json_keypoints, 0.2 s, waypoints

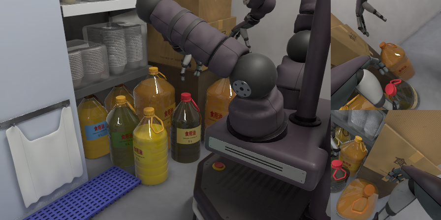R 449 -470 559, 0 0 -100, 99 -17 0, 114, tips 15 -24 137, 21 109 141, 4 109 141, -13 110 136, -28 111 118. L 540 -191 477, 0 0 -100, 5 100 0, 84, tips 15 7 139, 24 -91 141, 6 -91 141, -9 -32 70, -22 -32 62. Camera -244 869 912, 60 -68 -42, -75 -66 -2
{"right": {"points": [449.4, -470.1, 679.1, 383.2, -458.5, 559.2, 515.4, -481.4, 559.0], "thumb": [15.1, -24.4, 137.4], "index": [21.0, 109.2, 140.6], "middle": [4.0, 109.5, 140.5], "ring": [-12.5, 110.0, 135.9], "little": [-28.1, 111.1, 118.1]}, "left": {"points": [540.4, -191.8, 597.2, 542.6, -139.7, 477.3, 537.5, -243.2, 477.1], "thumb": [15.1, 7.4, 139.3], "index": [23.9, -91.2, 140.7], "middle": [6.2, -91.1, 140.7], "ring": [-8.9, -32.5, 70.0], "little": [-22.1, -31.7, 62.5]}}

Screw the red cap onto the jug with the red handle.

{"right": {"points": [449.4, -470.0, 679.1, 383.2, -458.5, 559.1, 515.4, -481.5, 559.0]}, "left": {"points": [538.9, -190.7, 598.3, 541.1, -138.7, 478.4, 536.3, -242.2, 478.2], "thumb": [15.2, 7.6, 139.4], "index": [23.8, -91.9, 140.5], "middle": [6.2, -91.6, 140.4], "ring": [-8.9, -32.4, 69.6], "little": [-22.0, -31.8, 61.7]}}
